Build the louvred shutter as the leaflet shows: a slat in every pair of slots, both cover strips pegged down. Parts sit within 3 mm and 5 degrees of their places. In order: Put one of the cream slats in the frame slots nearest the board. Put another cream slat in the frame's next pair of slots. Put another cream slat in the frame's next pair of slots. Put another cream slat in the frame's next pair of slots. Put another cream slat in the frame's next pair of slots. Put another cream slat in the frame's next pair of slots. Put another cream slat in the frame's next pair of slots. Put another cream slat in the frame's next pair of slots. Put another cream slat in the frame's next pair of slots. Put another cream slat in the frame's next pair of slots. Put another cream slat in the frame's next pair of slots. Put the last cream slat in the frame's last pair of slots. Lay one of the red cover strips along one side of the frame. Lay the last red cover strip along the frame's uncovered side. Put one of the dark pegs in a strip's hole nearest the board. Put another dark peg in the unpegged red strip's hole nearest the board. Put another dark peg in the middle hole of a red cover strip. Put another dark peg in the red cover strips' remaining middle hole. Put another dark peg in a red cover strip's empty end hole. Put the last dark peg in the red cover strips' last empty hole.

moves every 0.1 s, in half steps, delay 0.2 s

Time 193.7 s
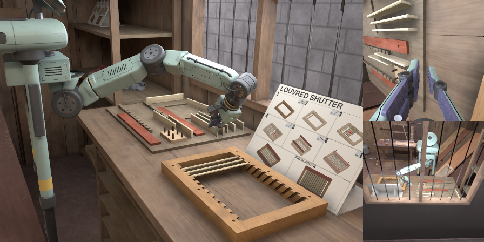C519 R538613566471577557535564431014e481554580

B510523499
B508519500
B505514500
B503508500
hold
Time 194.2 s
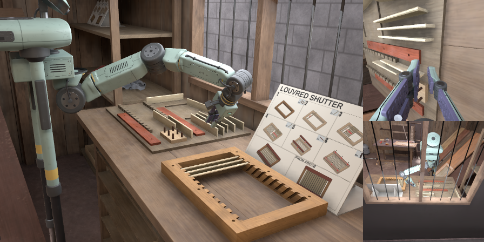C519 R537613578471577557535564431014e480554592

hold
hold
hold
R498500502500500500509
R495500513498500498500
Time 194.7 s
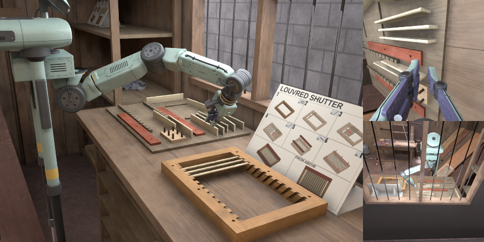C519 R537613579471577557535564431014e480554593

R490500527
R481498552493500497500
R473498572491500496500
R466496596488498494500e455472611
R459496608487498495500e447486627
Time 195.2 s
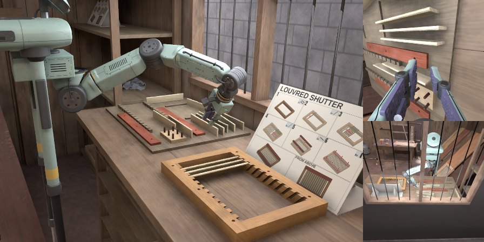C519 R533613589473580554536561429023e475549605

R456498621484498493500e435494636
R456498623484500493500e425502630
R456496621486500493500e423516622
R456496621486498493500e417518611
R454498623484498493500e409508595
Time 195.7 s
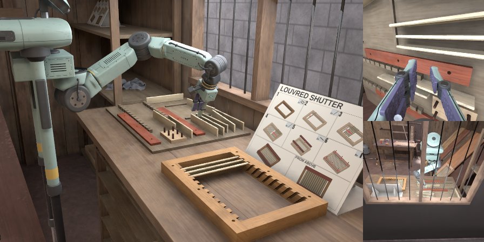C519 R522612618478587543540548422023e458548638

R456498621484498493500e410518584
R454496621486500493500e410532580
R456498621487500495500e411530567
R456498621487500495500e413518552
R456496621486498493500e417514541
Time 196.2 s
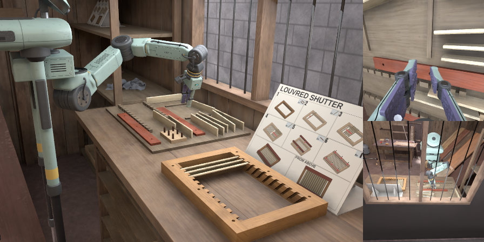C519 R510611650484594531543534417023e434554660

R455496619486498493500e422520536
R457498618486500493500e431520528
R456498623486500493500e435518523
R455496619488500492500
R454496621486498493500
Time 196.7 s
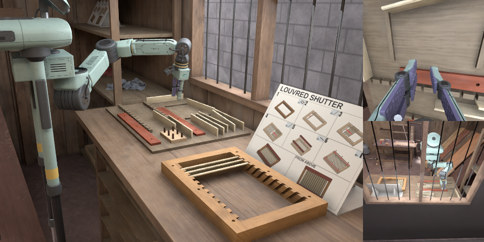C519 R499610681490598518545520413023e415558669

R456498621486498493500e470526513
R457500618488500492500e483514508
R458502612488500492500e495510503
R461512601490500494500e505518505
R473520578493500495500e513522505
